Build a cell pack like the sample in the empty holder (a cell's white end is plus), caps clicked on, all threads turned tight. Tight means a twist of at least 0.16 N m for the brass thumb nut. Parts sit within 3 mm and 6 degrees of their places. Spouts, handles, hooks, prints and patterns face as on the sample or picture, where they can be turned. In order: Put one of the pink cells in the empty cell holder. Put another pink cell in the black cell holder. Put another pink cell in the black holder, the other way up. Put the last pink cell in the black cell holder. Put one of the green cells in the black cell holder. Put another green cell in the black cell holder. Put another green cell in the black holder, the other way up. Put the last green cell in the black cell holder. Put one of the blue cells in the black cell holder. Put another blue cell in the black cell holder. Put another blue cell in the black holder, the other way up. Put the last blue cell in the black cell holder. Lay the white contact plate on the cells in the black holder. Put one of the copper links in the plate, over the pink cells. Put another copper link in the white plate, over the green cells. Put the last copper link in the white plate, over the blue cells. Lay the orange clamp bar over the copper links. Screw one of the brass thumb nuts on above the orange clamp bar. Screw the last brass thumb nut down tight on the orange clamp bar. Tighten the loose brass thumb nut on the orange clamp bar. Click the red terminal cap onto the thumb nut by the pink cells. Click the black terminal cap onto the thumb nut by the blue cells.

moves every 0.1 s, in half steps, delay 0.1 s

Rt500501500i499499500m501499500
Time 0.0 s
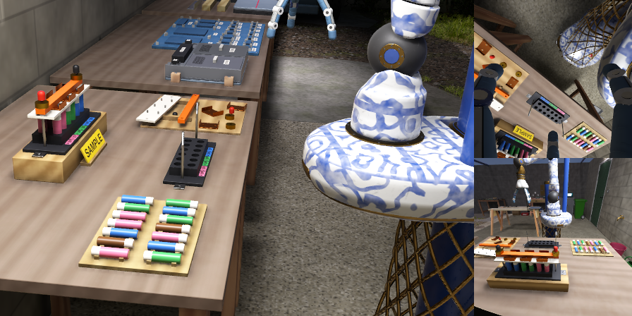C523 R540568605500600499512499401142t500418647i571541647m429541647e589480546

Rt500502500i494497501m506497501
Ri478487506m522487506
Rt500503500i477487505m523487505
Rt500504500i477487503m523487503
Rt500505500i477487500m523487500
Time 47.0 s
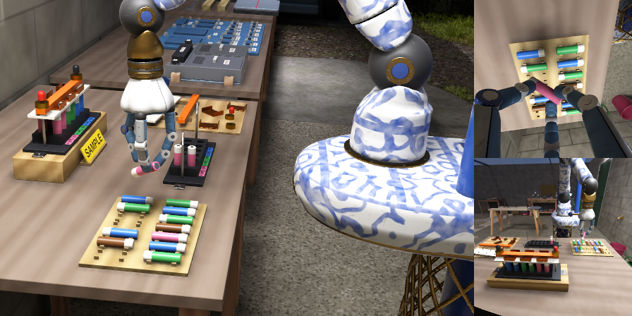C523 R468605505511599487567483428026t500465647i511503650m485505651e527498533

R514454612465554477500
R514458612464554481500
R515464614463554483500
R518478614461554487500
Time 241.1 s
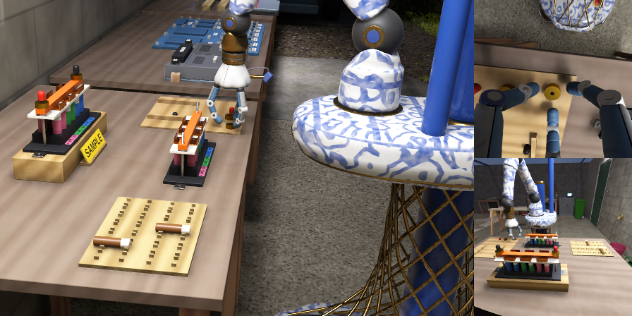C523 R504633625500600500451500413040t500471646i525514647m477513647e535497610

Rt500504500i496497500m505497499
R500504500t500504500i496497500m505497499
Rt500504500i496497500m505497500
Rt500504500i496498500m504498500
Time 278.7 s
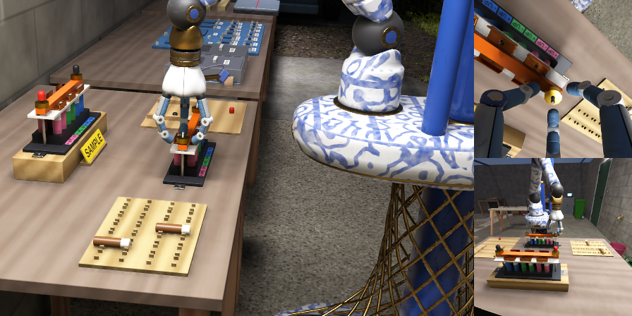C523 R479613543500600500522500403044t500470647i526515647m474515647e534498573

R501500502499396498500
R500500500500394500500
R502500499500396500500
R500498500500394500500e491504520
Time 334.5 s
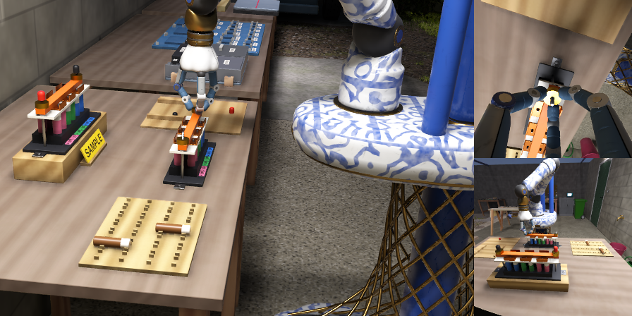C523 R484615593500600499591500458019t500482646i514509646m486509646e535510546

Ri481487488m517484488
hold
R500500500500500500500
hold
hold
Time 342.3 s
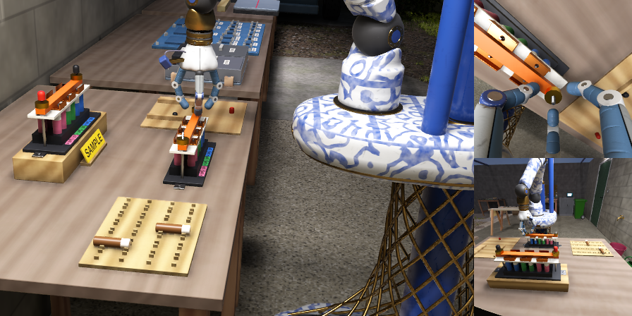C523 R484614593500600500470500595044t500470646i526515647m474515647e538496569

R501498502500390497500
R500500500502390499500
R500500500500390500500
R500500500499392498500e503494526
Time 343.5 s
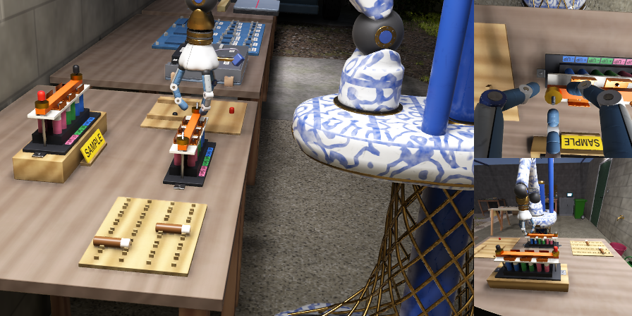C523 R484613593500600500464500407044t500470646i526515647m474515647e539492588

R500500500500390500500
R502500499499388498500
R500500500499390498500
R500498500500392500500
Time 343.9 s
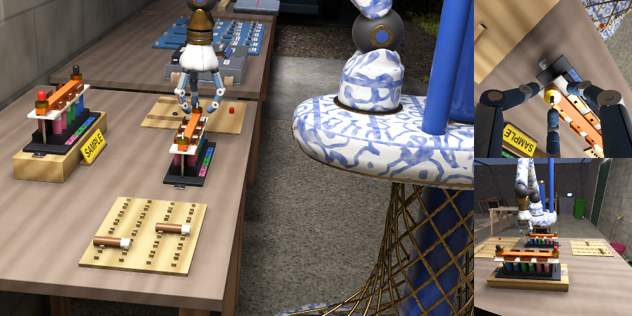C523 R484613593500600500535500406044t500470646i526515647m474515647e539492592

R500498500500390500500
R500500500500390500500
R501500502500398500500
R500500500500434500500
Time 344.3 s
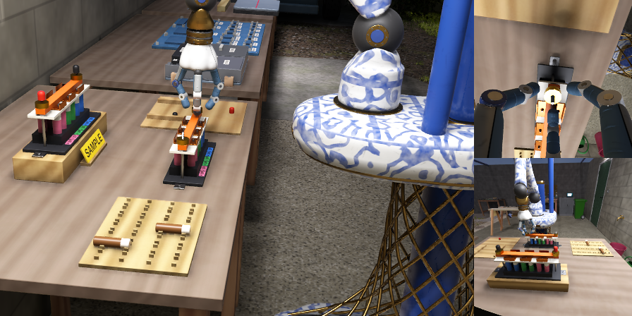C523 R484613594500600500595500469044t500470646i526515647m474515647e540492599

hold
hold
hold
R501500502t500502500i497498500m502498500
Rt500505500i495497500m504497500
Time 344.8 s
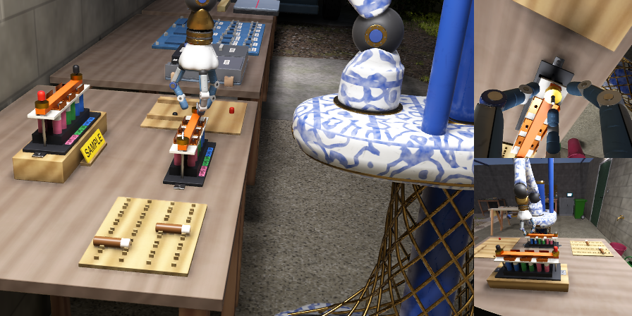C523 R484613594500600500598500479043t500471646i526515647m475515647e540492600

Ri495497500m504497500
R500500500500502500500t500505500i495497500m504498500
Rt500505500i495497500m505498500
R500500500500510500500t500505500i495497500m505498500e500500490
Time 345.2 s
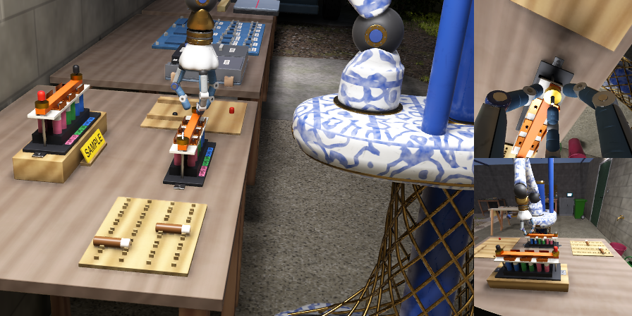C523 R484613594500600500598500478032t500476646i520512647m479512647e540492600

R500500500500548500500t500505500i495497500m504497500
R500500500500588500500t500505500i495497500m504497500
R501500502500608500500t500499500i499499499m504497500
R500500500501612502500t500503499i494498497m504497498
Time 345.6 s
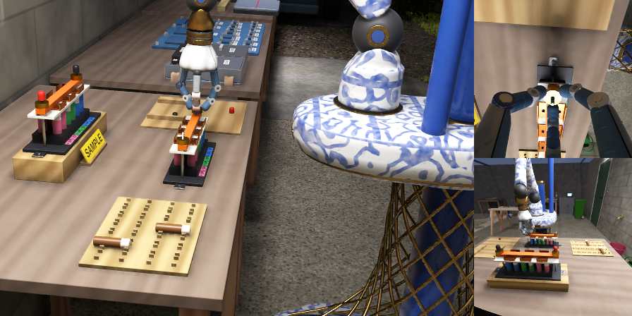C523 R484613594500600499572500431023t500480647i516508647m484511647e539492596

R500500500501612502500t500511494i486493492m512490492
R500500500500610500500t500519491i478489487m520484486
R498500501500612500500t500520490i475489485m522483484
R498500501500612500500t500513494i481496491m514485490
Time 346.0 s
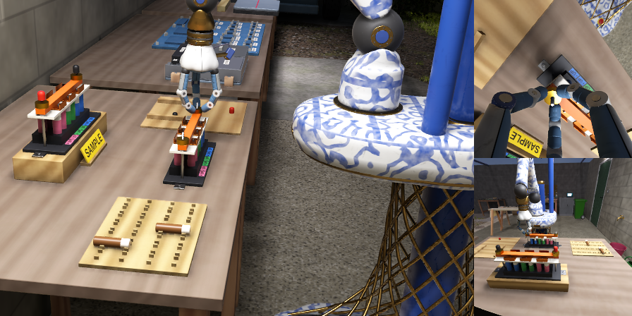C523 R484614593500600500497500400018t500483646i516504646m487512646e539492590

R500500500500612503500m513484490
R500500500500610503500i480497491m512483490e499502467
R500500503500612500500t500514493i478496489m514481488
R498500501500612500500t500515492i475495487m516480486
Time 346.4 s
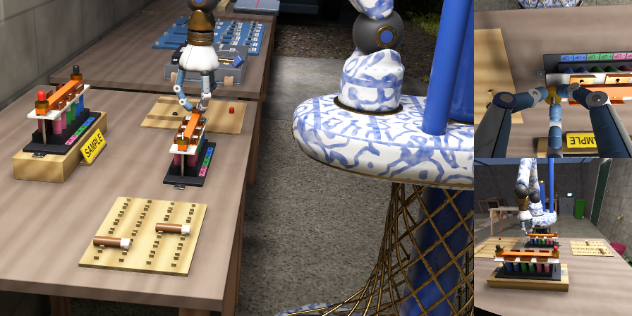C523 R484614593499600500432500427018t500483646i516505646m487512646e539492586

R500500503500614503500t500514493i477497489m514481488
R500500503500612503500t500516492i475496487m516480486
R500500503500612500500t500517491i473495486m518478485
R500500503500612500500
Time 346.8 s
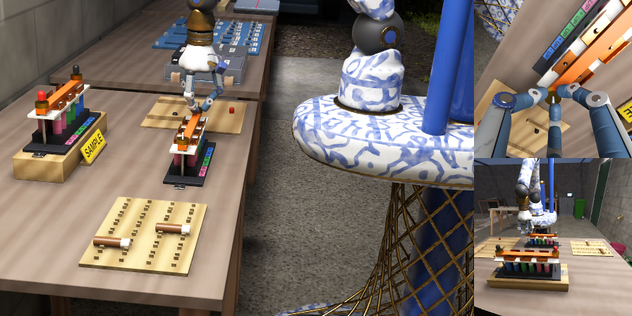C523 R484614593500600500401500512018t500483646i516505646m487511646e538493578

R501500504501612502500i472496486
R501500504500608503500m517477485
R501502504498584501500i473498486m515478486
R504508502500556500500t500511494i480492488m518488488
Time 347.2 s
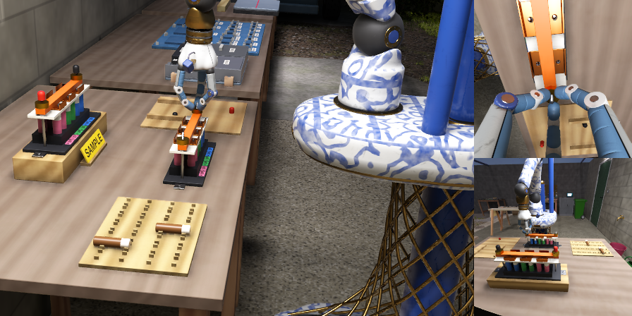C523 R483613593499600500435500576012t500487644i513504645m487508645e538494573

R504506502502540499500e495510478
R500500500500492500500t500513493i478492486m519487486
hold
hold
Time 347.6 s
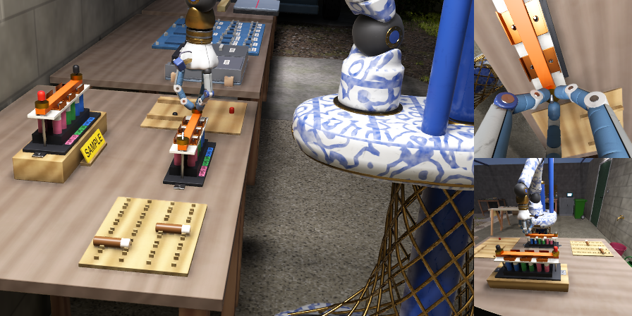C523 R483613593499600500439500579012t500487644i513503645m487508645e538495571

hold
hold
R503500500i479492486
R504500502t500505497i488497492m511492492
R504500502499494498500t500492501i503505499m497501499
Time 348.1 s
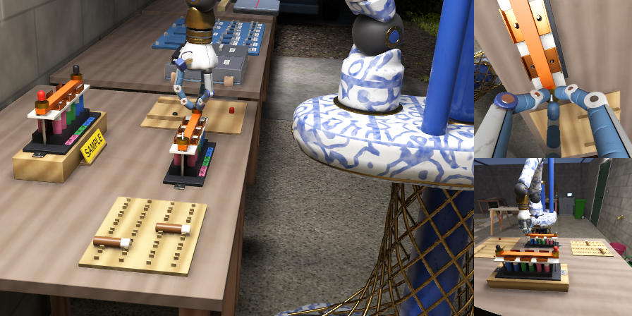C523 R483613593499600500438500579012t500487644i513504645m487508645e539494572

R506500501500488497500t500484502i512511501m488506501
R506500501500476497500t500482503i514512502m485507502
R502502499500466500500i511508502m489506502
R498502501500462500500t500496501i505503501
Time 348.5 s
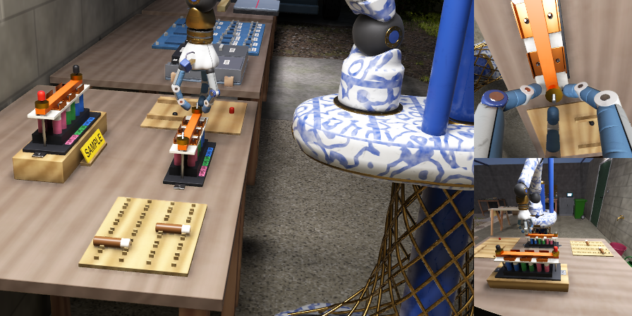C523 R484613593500600500426500567042t500470646i525515646m475514646e539494573

R498502501500460500500
R500502500500460500500t500501500
R501502502502464499500
R500500500500478500500
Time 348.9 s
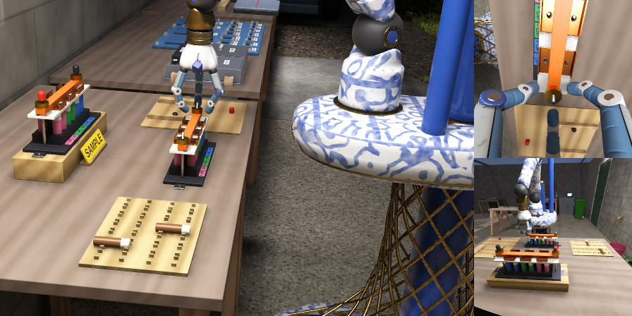C523 R484614594500600500410500544045t500470646i526515647m474515646e538494576

R500500500500492500500
hold
hold
R499502498t500502500i498498500m502499500
R497504497t500505500i496497500m504498500
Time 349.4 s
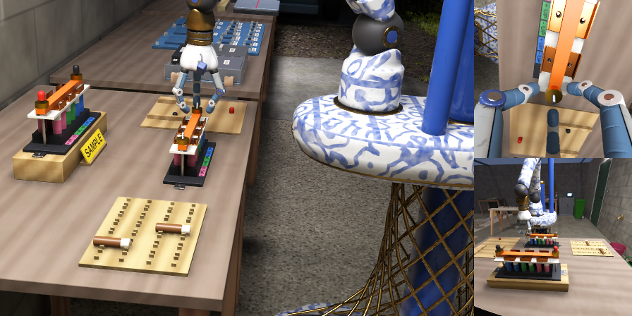C523 R484614594500600500409500540045t500470646i526515647m474515646e538493576

R497504497500502500500
R499504498t500505500i496498500m504498500
Rt500505500i496498500m504498500
R500500500500504500500t500505500i496498500m504497500
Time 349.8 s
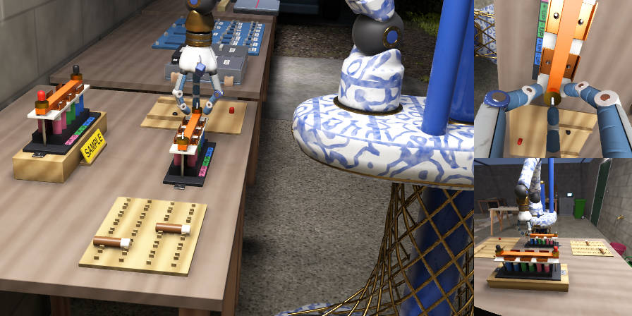C523 R483615593500600500409500541035t500475646i522513647m478513646e538494576

R500498500500514500500t500505500i496498500m504497500
R500498500500524500500t500505500i496498500m504497500
R500500500500528500500t500499500i496498500m504498500
R500500500498530501500t500499500i496497500m502499500
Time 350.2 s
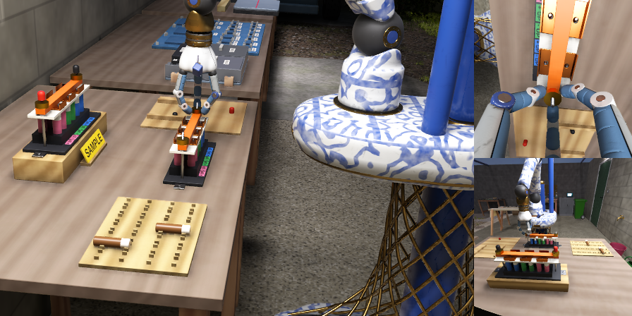C523 R483615593501600500415500552024t500481647i517510647m482510647e538494575

R500500500498530501500i496497500m499500500
R500500500500530500500t500508497i492496496m508495496
R500500500500530500500t500514494i485493491m516490491
R503500500500528500500t500516493i481490488m520488488
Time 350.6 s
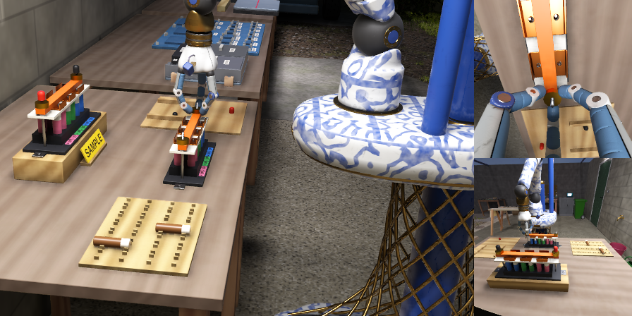C523 R483615593500600500429500570020t500482646i515507647m484510647e537495573

R503498500500528500500t500513494i483493490m517488490
R500498500500530500500t500514493i480493489m517486489
R499498498500530500500t500516492i476493487m517484488
R500500500500498500500t500518491i472493484m518482487
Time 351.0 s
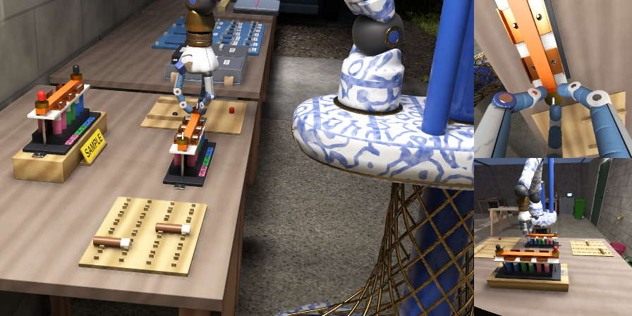C523 R484615593501600499445501583020t500482646i519504646m488512646e537495571

Ri471495484m515481487
Ri470494484m516480487
Ri471494484
Ri472495485m517480486
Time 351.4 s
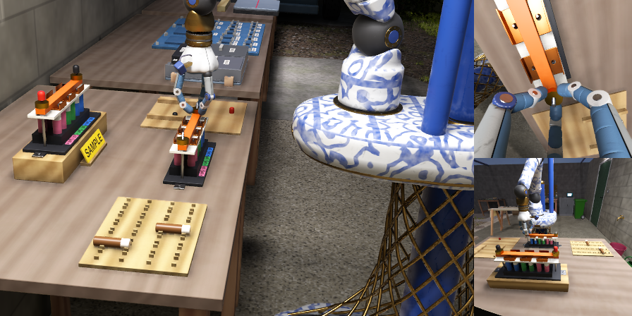C523 R484615593501600499441501581020t500482646i518505646m488512646e537495572

Rt501516491i475492486m517484487
Rt500507496i488497495m507492495
Rt500499500i500500501m500500501
Ri501501500m499500500
Rt500498500i501501500m499501500
Rt500498500i501501499m498501499
Rt500496500i503502500m497501500
Rt500491500i507508500m489503500
Rt500491500i506508500m490502500
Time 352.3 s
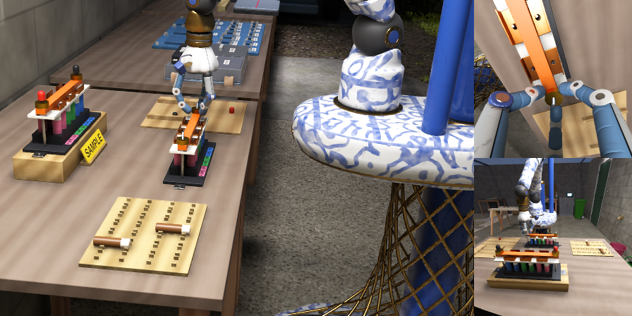C523 R484615593501600499442501581028t500478646i522507646m484514646e537495572

Rm492501500
Ri501503500
hold
Rm499499500
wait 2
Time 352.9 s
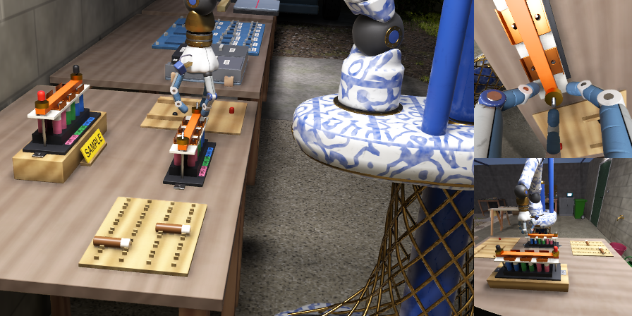C523 R484615593501600499442501581044t500470646i526514646m474515646e537495572

R500498500
hold
R500492500
R500482500
R503464507
R507446518500498500500
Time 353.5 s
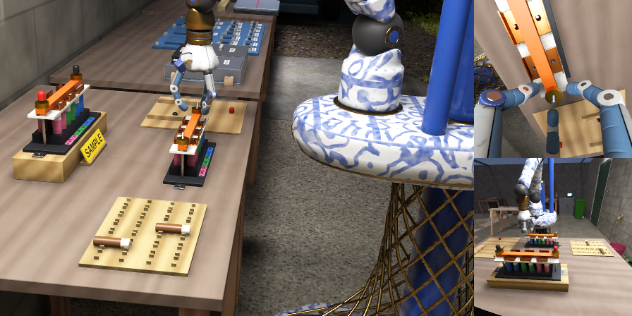C523 R484613593501600500442501581044t500470646i526514646m474515646e538494572

R517448546500496500500
R526460577500494500500
R535490600500492500500
R540520609502490499500
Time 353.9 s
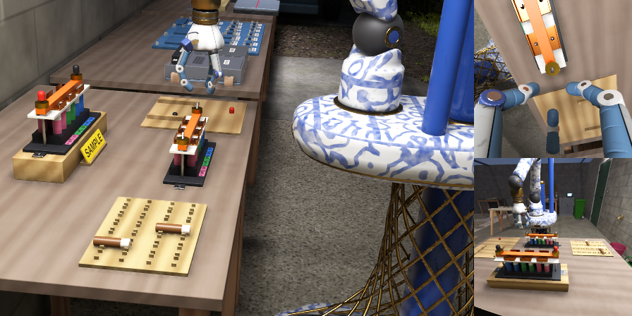C523 R488602605500600499439500579044t500470646i526514646m474515646e545489580

R540538617502490499500
R541546614502490499500
R540548612502490499500
R541550611502492499500e457528558
